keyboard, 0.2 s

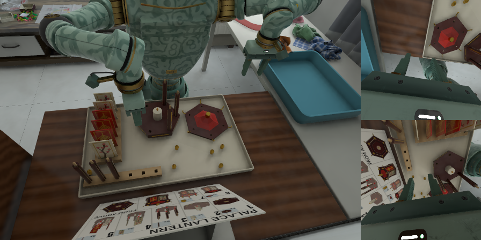R -93 456 345, 1 100 1, -28 0 96, 36. L 307 471 589, 1 100 0, -99 1 -11, 52. Base. Camera 721, 6 80 59, 100 -7 0

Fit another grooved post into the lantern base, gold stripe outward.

R> a23 f3 s26 e21
